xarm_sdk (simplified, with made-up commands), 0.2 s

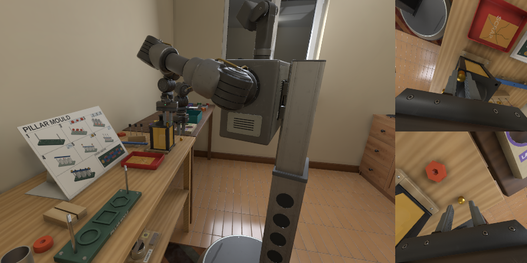R 571 -234 857, 0 0 -100, -9 -100 0, 36. L 526 -32 972, 0 0 -100, 90 44 0, 18. Base. Camera -134 827 1267, 46 -84 -30, -87 -49 2
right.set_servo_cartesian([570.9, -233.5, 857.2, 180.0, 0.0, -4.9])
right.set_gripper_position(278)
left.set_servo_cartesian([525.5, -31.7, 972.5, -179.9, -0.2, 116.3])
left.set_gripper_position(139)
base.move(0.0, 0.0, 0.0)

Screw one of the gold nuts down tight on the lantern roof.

right.set_servo_cartesian([570.8, -233.5, 857.2, 180.0, 0.0, -4.9])
left.set_servo_cartesian([525.7, -31.9, 965.4, -179.9, -0.2, 116.2])
left.set_gripper_position(4)
base.move(-0.1, 0.0, 0.0)
